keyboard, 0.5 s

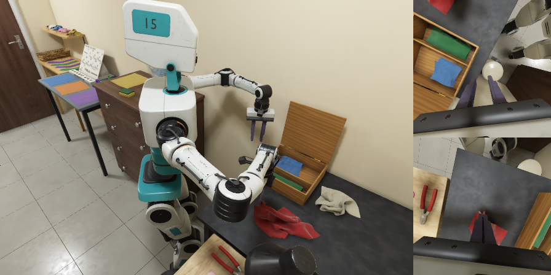R 207 772 634, -1 100 0, 55 0 83, 2. L 257 700 985, 0 100 0, -99 0 12, 35. Base. Camera 883, 0 58 82, 100 0 0

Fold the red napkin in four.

R> d12 w22 q3 x2 L> s5 B 0 0 -3.6
